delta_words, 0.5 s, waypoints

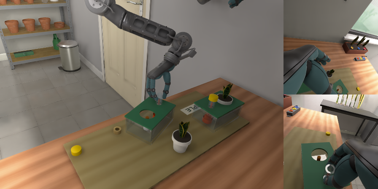R 88 418 651, 9 94 -32, -95 -2 -32, 19, tips 15 29 125, 22 64 126, 4 63 126, -12 58 122. L 260 52 741, -79 57 -25, -46 -27 85, 96, tips 15 12 123, 21 -106 124, 4 -106 125, -13 -107 122. Camera 541, 2 54 84, 100 -4 0

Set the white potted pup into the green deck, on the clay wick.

R left 2 up 24 away 8 tipaway 0 open 16t501492500i499507500m500509500r500514500 L right 0
